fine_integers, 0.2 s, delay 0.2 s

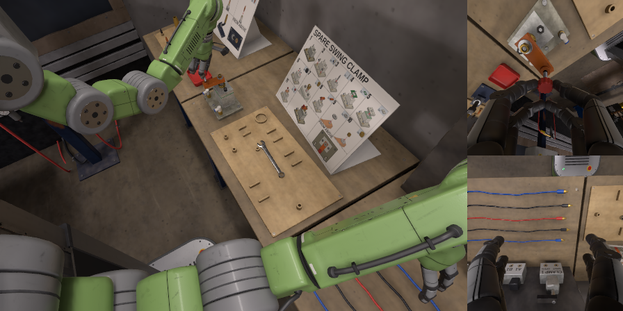R 561 -320 269, 0 0 -100, 0 100 0, 126, tips 18 -74 147, 18 74 147, -18 74 147, -18 -74 147. L 481 488 184, -24 23 -94, -68 -73 0, 20, tips 19 18 147, 18 -18 147, -18 -7 143, -18 6 143. Base. Camera 299 -316 817, 15 53 -83, 88 -46 -14
56110,-31952,26947,-3,-31398,16,12610,1842,-7384,14667,1842,7367,14673,-1842,7366,14673,-1842,-7366,14673,48057,48760,18367,-27713,10945,4712,1983,1858,1778,14653,1842,-1805,14665,-1842,-660,14295,-1842,635,14295,0,0,0

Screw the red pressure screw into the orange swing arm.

56087,-31951,26967,-2,-31388,16,12610,1842,-7381,14669,1842,7362,14675,-1842,7362,14675,-1842,-7362,14675,48063,48797,17826,-27711,10949,4691,498,1858,884,14281,1842,-416,14216,-1842,-307,14156,-1842,283,14156,-9,0,6
